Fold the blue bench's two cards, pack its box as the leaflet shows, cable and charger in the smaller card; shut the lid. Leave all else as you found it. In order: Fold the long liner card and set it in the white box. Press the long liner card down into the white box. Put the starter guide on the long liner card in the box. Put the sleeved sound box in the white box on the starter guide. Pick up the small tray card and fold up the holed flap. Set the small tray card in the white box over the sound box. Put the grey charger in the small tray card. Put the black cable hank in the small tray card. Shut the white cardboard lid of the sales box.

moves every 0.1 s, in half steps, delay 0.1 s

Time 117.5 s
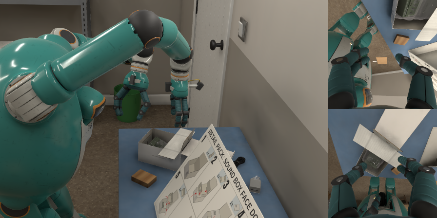C528 R521665547500600500517500401070t500456646i512542647m488543647e492571488 L479665550483590460592500460059t500539645i512462646m488462647e471641640

R502540506500552500500e496508528
R501552502500558500500e499514532
R500560500500560500500
R500560500500556500500
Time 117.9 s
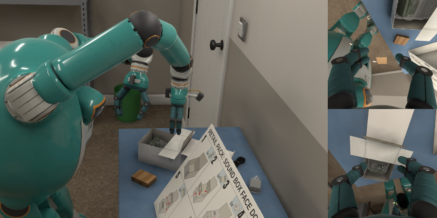C528 R522676547500600500476500403070t500456646i512543647m488543647e492574494 L479665550483590460592500460059t500539645i512462646m488462647e472641640

R500534500500536500500
R500512500
R500500500
L500500500
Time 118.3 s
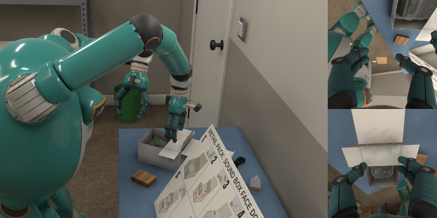C528 R522680547500600500460500408070t500456646i512543647m488543647e492576496 L479665549483590460592500460059t500539645i512462646m488462647e472641640

R500504500
R504518501500500500500
R508532500
R508536500
R506528498
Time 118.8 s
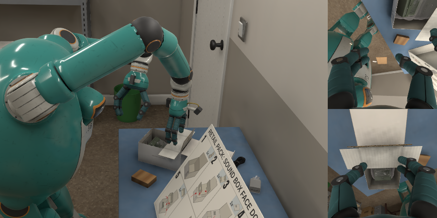C528 R523685547500600500460500408070t500456646i512543647m488543647e494580498 L479665550483590460592500460059t500539645i512462646m488462647e472641640

R502520499
R500516500
R500516500
R500520500t500499499
